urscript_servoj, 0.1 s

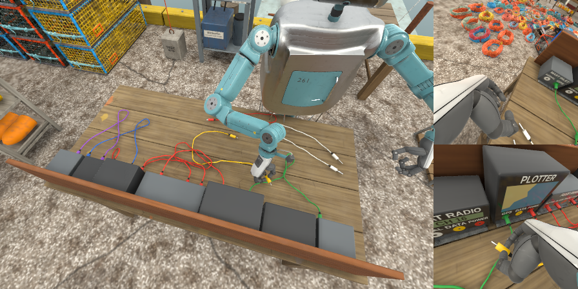R joints 47 36 -47 109 36 -99 119, 506 -186 912, 10 49 -86, 43 -80 -41, 0, tips 18 35 106, 18 57 109, 7 44 63. L joints 15 56 -3 115 74 -73 80, 454 279 981, 0 -82 -57, -74 -38 56, 14, tips 17 -26 106, 17 -68 108, 7 -43 74. Torso joints 328. Base. Camera 804 -361 1672, -51 -5 -86, -5 100 -3
servoj([0.8226, 0.6255, -0.8128, 1.8969, 0.6290, -1.7361, 2.0690]) # right
rq_move(254) # right
set_thumb([0.018, 0.035, 0.106]) # right
set_index([0.018, 0.057, 0.109]) # right
set_middle([0.007, 0.044, 0.063]) # right
servoj([0.2533, 0.9844, -0.0559, 2.0114, 1.2949, -1.2732, 1.3919]) # left
rq_move(218) # left
set_thumb([0.017, -0.026, 0.106]) # left
set_index([0.017, -0.068, 0.108]) # left
set_middle([0.007, -0.043, 0.074]) # left
set_torso([0.328])
set_base([0.000, 0.000, 0.0000])

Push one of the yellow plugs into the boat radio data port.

servoj([0.8314, 0.4617, -0.8089, 1.7930, 0.5514, -1.8419, 2.3051]) # right
rq_move(255) # right
set_thumb([0.021, 0.058, 0.090]) # right
set_index([0.024, 0.034, 0.090]) # right
servoj([0.2517, 0.9843, -0.0545, 2.0112, 1.2963, -1.2723, 1.3908]) # left
rq_move(217) # left
set_base([0.000, 0.000, -0.0001])
